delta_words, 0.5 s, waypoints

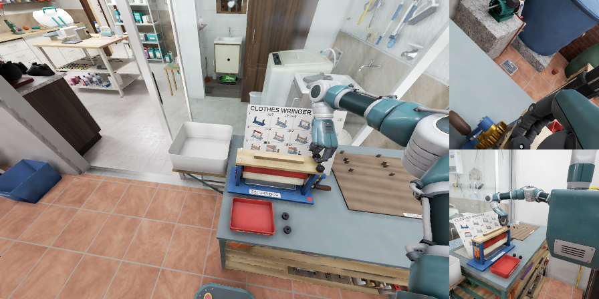R 343 433 387, -1 100 1, 2 1 -100, 17, tips 14 31 124, 24 62 126, 6 62 125, -10 43 56, -22 41 51. Base. Camera 633, 0 72 69, 100 0 0

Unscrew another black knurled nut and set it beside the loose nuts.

R away 1 cw 38 open 6t500497500i500504500m500503500r500500500l500500500 B500500500
